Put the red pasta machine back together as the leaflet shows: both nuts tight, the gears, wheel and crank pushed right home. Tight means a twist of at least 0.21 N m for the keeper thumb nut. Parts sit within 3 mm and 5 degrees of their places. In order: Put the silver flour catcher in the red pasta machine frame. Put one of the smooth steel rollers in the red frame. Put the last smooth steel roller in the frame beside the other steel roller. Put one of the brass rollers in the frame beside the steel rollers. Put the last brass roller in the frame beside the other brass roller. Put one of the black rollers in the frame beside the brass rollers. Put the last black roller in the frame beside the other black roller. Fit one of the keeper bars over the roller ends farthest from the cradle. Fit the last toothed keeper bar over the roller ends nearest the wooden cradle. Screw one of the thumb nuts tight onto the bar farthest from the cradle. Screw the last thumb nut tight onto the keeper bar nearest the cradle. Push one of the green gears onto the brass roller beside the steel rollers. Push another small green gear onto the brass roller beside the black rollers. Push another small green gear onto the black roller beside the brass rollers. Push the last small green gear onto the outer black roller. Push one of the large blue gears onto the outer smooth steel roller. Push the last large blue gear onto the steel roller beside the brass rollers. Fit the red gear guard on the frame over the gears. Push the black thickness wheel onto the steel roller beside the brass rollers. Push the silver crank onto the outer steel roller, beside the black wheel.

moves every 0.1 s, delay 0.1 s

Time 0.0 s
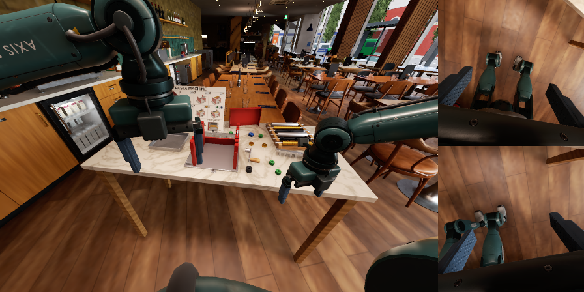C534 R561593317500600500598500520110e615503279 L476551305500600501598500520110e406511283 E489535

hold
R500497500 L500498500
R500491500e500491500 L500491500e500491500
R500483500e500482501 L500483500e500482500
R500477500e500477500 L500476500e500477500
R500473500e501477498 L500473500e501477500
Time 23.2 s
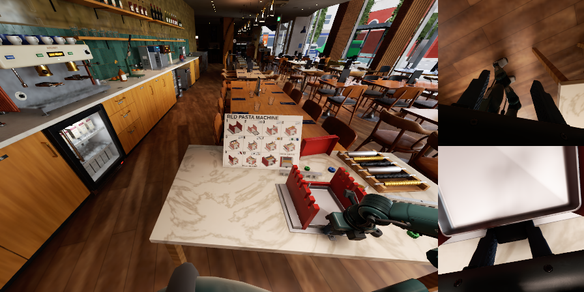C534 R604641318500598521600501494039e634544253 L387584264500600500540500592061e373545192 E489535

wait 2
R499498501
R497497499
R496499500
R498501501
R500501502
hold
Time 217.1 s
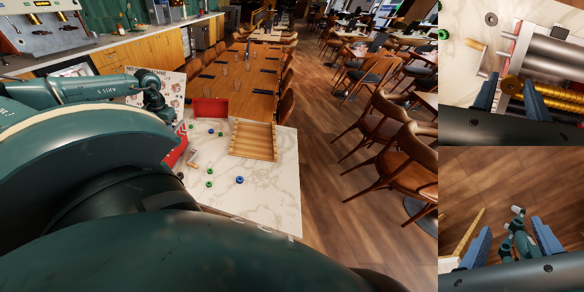C545 R615579191500600500477500403059e581531123 L448600360500600500402500518037e396533307 E548546

L500500500499442500500
L500500501499442500500e501502502
L500500500500442501500
L500500500500442501500e500501500
L500500500500442501500
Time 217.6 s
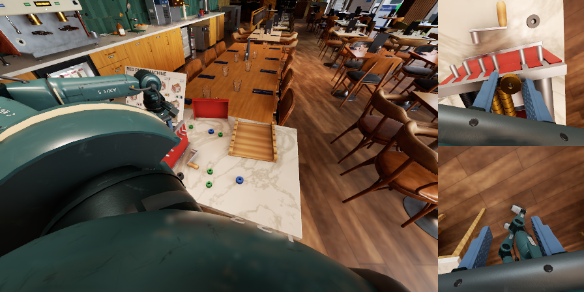C545 R615580191500600500477500403059e581531123 L448600360500600500430500429037e396534307 E548546

L500499501500442500500e500502500
L500500500499444500500
L500500500499452500500
L500500500500467501484e499502499
L500500500500494500500
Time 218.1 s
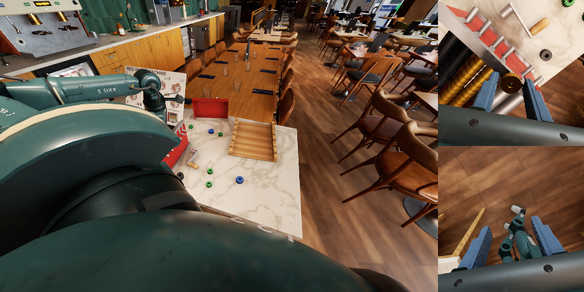C545 R615580191500600500477500403059e581531123 L448600360500600500524500403037e396533308 E548546

L500500500500520500500
L500500500500541500500
L501500499500553499500e499500499
L501500499500557499500
L500500499500558499500e501501501
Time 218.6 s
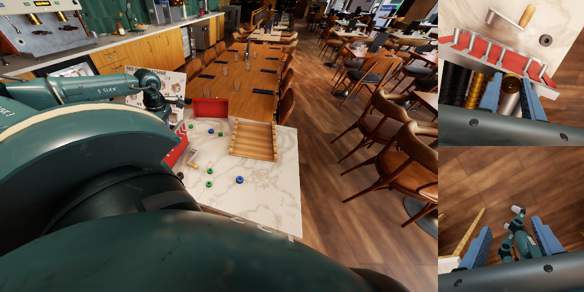C545 R615579191500600500477500403059e581531123 L448600360500600500483500401027e396533307 E548546

L500500499500558500500
L500500499501558499500
L500500499500558499500e500501500
L500500499500558499500
L500500499500558499500e500501500
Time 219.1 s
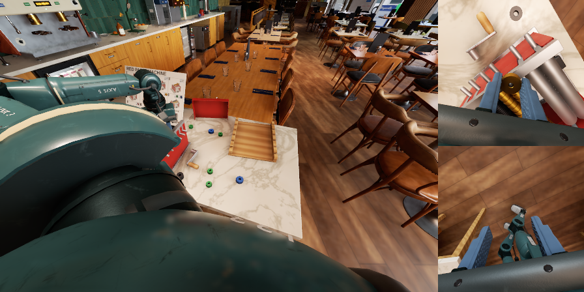C545 R615580191500600500477500403059e581531123 L448600360500600500402500479027e396534308 E548546

L500500499500558500500
L499500499500559499500e499500498
L499500499500559499500
L499500499500558500500e500501500
L499500499500558500500
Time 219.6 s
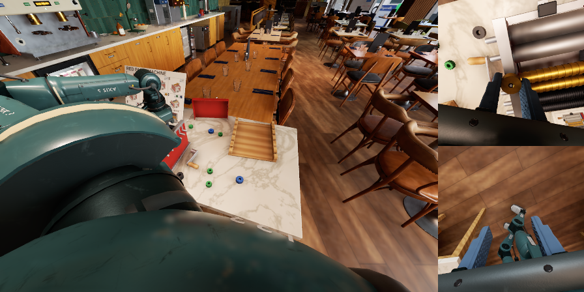C545 R615580190500600500477500403059e581531123 L448600360500600500436500577027e396533307 E548546

L499500499500558499500e499500498
L499500499500558499500
L499500499500558500500e499502499
L499500500500558500500
L499500500500558500500
